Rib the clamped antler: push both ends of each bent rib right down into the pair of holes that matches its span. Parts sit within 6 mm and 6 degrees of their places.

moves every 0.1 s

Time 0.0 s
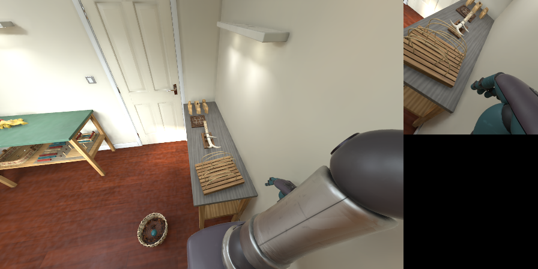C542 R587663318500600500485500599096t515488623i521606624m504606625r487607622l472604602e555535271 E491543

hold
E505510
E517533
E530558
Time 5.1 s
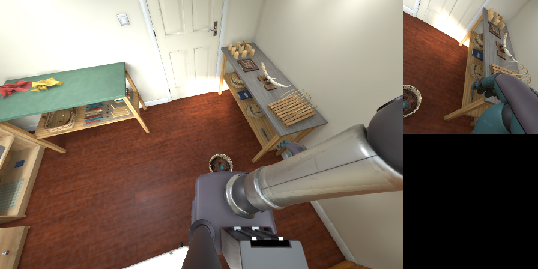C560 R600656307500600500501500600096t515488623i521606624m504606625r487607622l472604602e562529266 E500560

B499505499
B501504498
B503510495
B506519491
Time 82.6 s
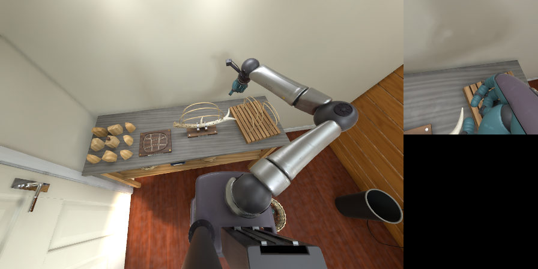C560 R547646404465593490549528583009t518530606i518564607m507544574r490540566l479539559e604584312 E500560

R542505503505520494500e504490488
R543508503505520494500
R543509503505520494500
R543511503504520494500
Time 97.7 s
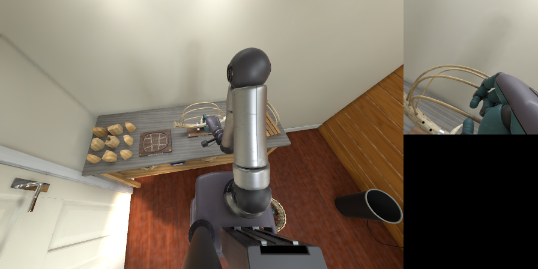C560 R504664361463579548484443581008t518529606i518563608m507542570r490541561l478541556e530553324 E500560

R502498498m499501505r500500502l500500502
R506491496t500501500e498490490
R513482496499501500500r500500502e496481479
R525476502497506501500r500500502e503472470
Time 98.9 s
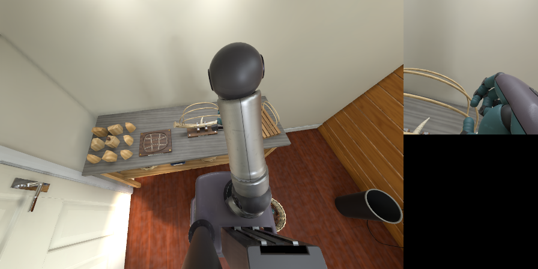C560 R525653368471584546511455588008t518530606i518564608m506544574r490540566l478539559e517541306 E500560

R516494507497510502500e458510488
R521495509496512502500e465509488
R527496512494516503500e473507488
R531497514492519504500e479505489
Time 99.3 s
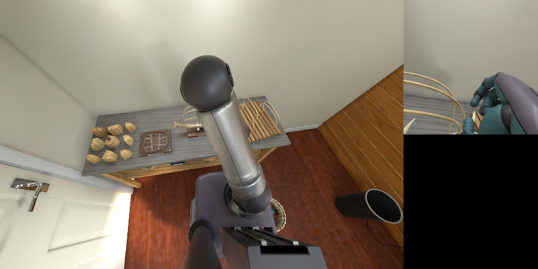C560 R533652371475585546527461588008t518530606i518564608m506544574r490540566l478539559e503544302 E500560

R532497515492521505500e488501491
R533498515491521504500e493500494
R532499515491521504500e493503498
R532501514491521504500e490507502
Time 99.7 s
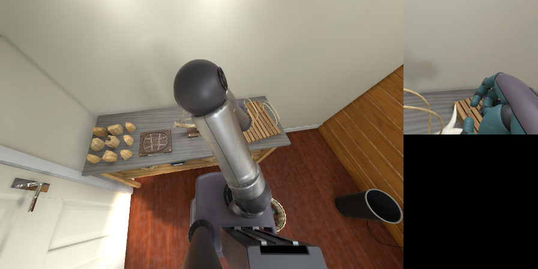C560 R544652377481589542550472582008t518530606i518564608m506544574r490540566l478539559e500545300 E500560

R532502514491521504500e490510506
R532504515492521504500e493510510
R532504516492521505500e501508513
R533507515491521505500e509506517
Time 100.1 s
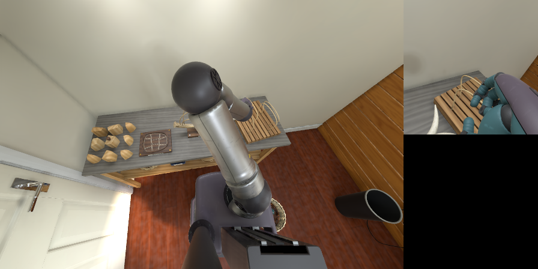C560 R555654382486592536571484569008t518530606i518564608m506544574r490540566l478539559e498548303 E500560

R533509515491520505500e519502519
R534512516491520504500e530499522
R535514517492521504500
R535517517492521504500
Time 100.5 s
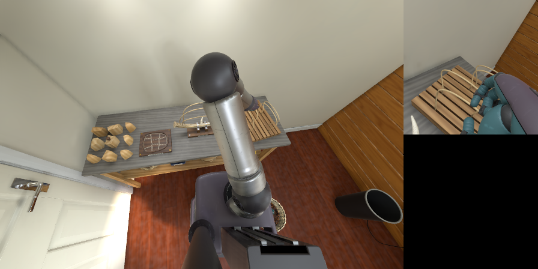C560 R567658388489595529586495550008t518530606i518564608m506544574r490540566l478539559e508548310 E500560

R534521516492520504500
R530523514493516504500
R525522511494513503500
R516515506496508502500
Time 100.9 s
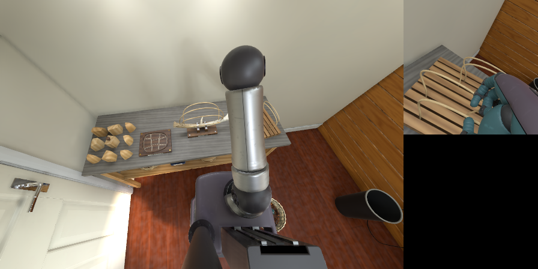C560 R577666393490597523595502532008t518530606i518564608m506544574r490540566l478539559e524549319 E500560

R508507502498504501500
R503501500
hold
hold
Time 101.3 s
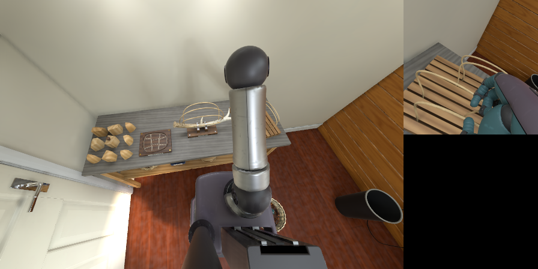C560 R578667393489597523595503530008t518530606i518564608m506544574r490540566l478539559e527550321 E500560

R501509498501501500500
R500517497502501501500
R499522496
R498520497
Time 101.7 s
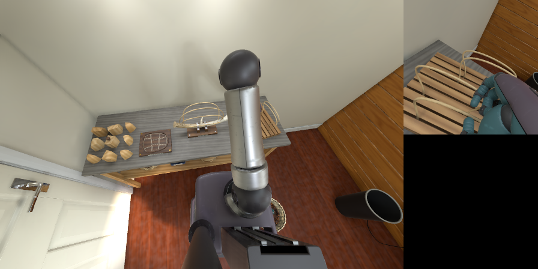C560 R578673393489596524595504530008t518530606i518564608m506544574r490540566l478539559e524554324 E500560

R499513498
hold
R500501499
hold
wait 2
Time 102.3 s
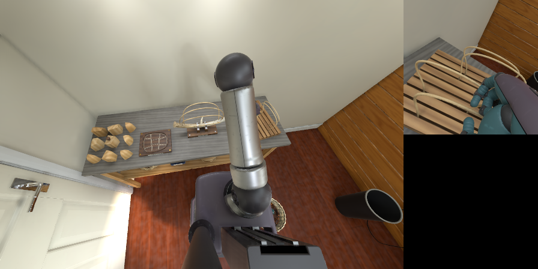C560 R577675393489596524595504530008t518530606i518564608m506544574r490540566l478539559e522557326 E500560

hold
Rt500505500i501495500
hold
Ri500495500
Ri500495500
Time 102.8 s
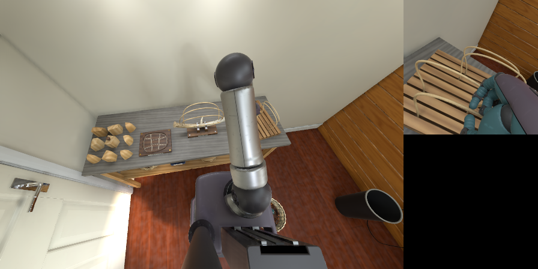C560 R577675393489596524595504530001t518535606i518559608m506544574r490540566l478539559e522557326 E500560

Ri500495500
Rt500497500i501495500
Rt500496500i501495499
Rt500501500i500498499
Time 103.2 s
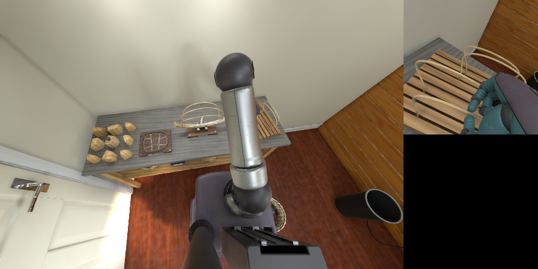C560 R577675393489596524595504530001t518533606i519553608m506544574r490540566l478539559e522557326 E500560

Rt500505499i500497498m500500497r500500497l501501498
Rt500504500i500498500m500500501r500500501l501500500
Rt500499500i500500501m500500501r500500501
Rt500501499i500498499m500500501r500500501
Rt501503498i501496497m500500497r500500497l500500498
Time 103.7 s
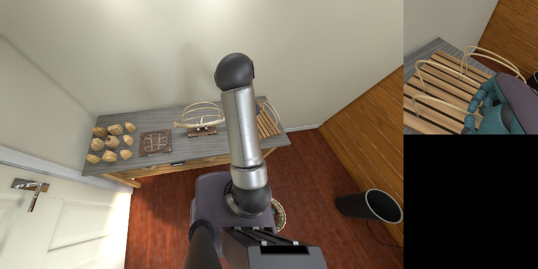C560 R577675393489596524595504530000t518535606i519552608m506544574r490540566l479539559e522557326 E500560

hold
R501495499t500504498i501496498m500500497r500500497l501500497
R501487499m500500497r500500497l501501497
R501479499m500500497r500500497
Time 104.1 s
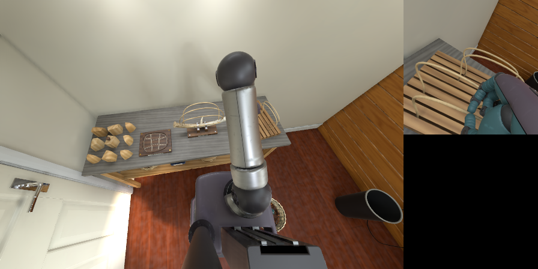C560 R577673392489596524595504530000t518536606i520551607m506544569r490540562l479540555e523556325 E500560

R502474499t500504499m500500497r500500497l500500498
R501474499m500500497r500500497l500500498
R502476499
R501482499t501504498i501496498m500500497r500501498l500501498
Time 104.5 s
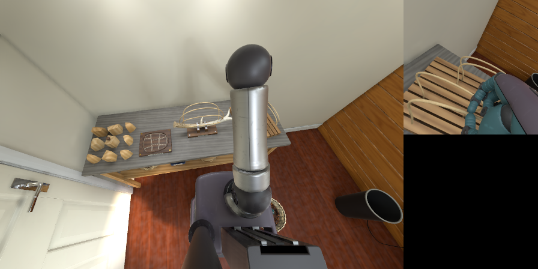C560 R578664393489596524595504530000t518537606i520551607m506544566r491540559l479540553e527549319 E500560

hold
hold
R500499499m500501498r499501499l500501499
hold
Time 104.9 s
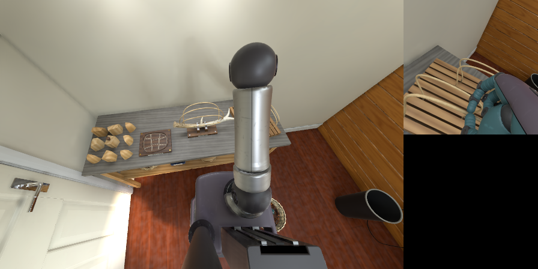C560 R578663393489596524595504530000t518537606i521551608m506544563r490541557l479541552e529547318 E500560

hold
Rr500501499l500501499
hold
R500500499
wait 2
R494489504499497500500
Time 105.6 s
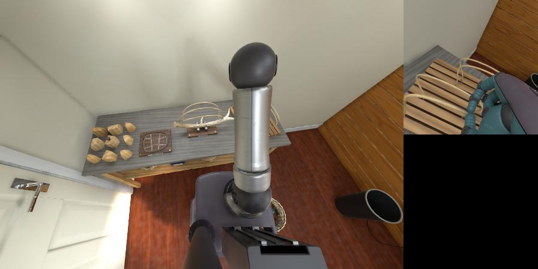C560 R578663393489596524595504530000t518537606i521551608m506545563r490542556l478542551e529547318 E500560

R488477511498493500500e513488487
R480463519496488500500e523482481
R474456524494484501500e527483480
R469455527493481501500e533486482
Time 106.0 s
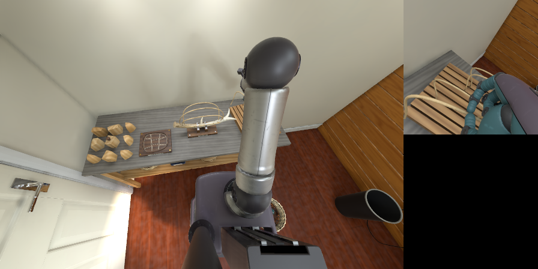C560 R570651399486597517590506543000t518536606i521551608m506545563r490542556l478542551e535542312 E500560

R465457528493479501500e532492488
R463463528493478501500e531498495
R462468527492478501500e527503502
R460474525492478502500t501504499i500495497r500501499e523508509
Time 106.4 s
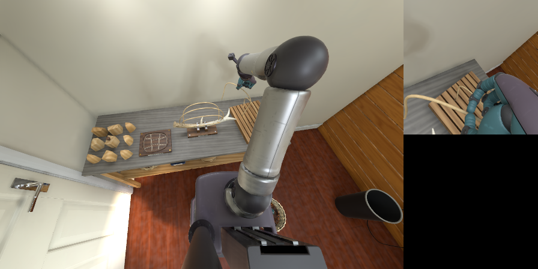C560 R557638409482598503576512564000t518536606i521551608m506545563r490542556l478542551e545541309 E500560

R458479524492478502500e520512514
R456484522493478502500e515515518
R454489520493478501500e513519522
R453495517493479501500e510521524
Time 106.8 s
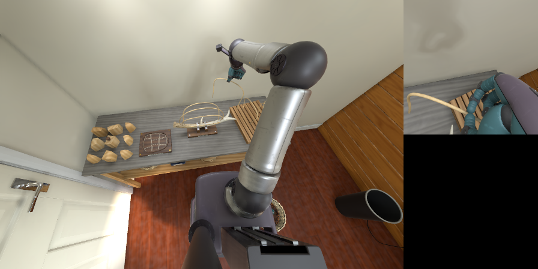C560 R541633416482598489556520581000t518536606i520551608m506545563r490543556l478542551e551545315 E500560

R451499514493479501500
R451505510492479501500
R449509506492478501500
R449515501492478501500e498528526
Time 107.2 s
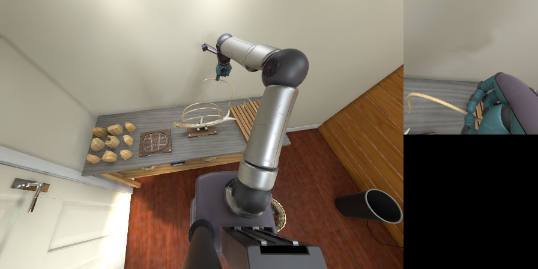C560 R523635420486596475533528590000t518536606i520551608m506545563r490543556l478542551e552553324 E500560

R449519496493478502500e496526524
R451526489493479502500
R453531482493479501500e495523518
R459536475493480501500e500522516
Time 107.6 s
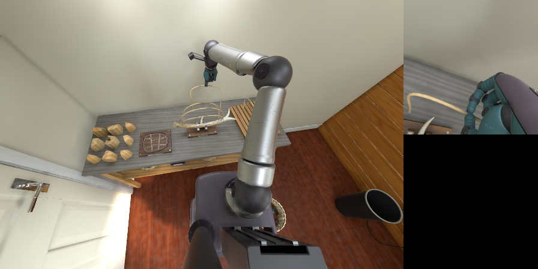C560 R506645415493593463509537592000t518536606i520551608m506545563r490543556l478542551e550562331 E500560

R466537471494482501500
R477532473495487501500
R485524478497491501500
R493513487
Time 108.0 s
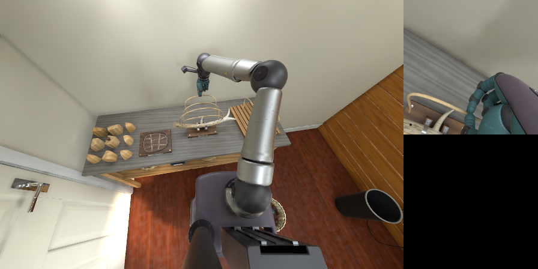C560 R498656407498590457494542590000t518536606i520551608m506545563r490543556l478542551e551566334 E500560

R498505493
R501501498500499500500
R501499499
hold
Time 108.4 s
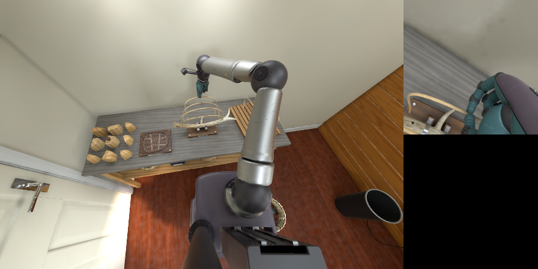C560 R498656406499590457492543590000t518536606i520551608m506545563r490543556l478542551e551567335 E500560

hold
R501501498498500500500
R501503498496500501500
R501504497494500501500
R501504497494500501500
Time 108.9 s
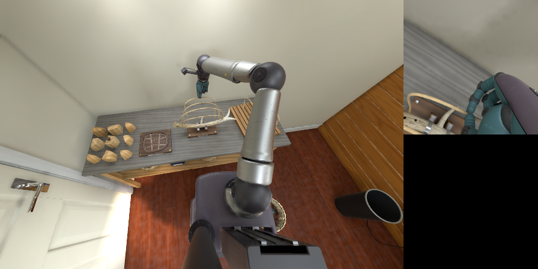C560 R498657405498588453492547588000t518536606i520551608m506545563r490543556l478542551e551569336 E500560

R501504497494500501500
R501503497494500501500
R501502498e502511505
hold
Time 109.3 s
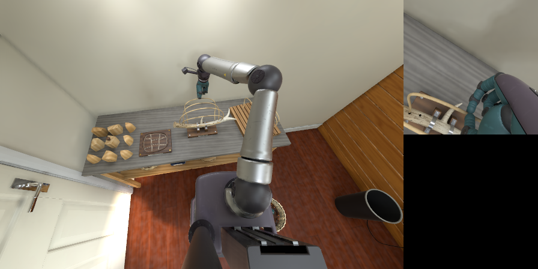C560 R498659405497585447492552585000t518536606i520551608m506545563r490543556l478542551e551572338 E500560

hold
hold
hold
R501501498
R501502498
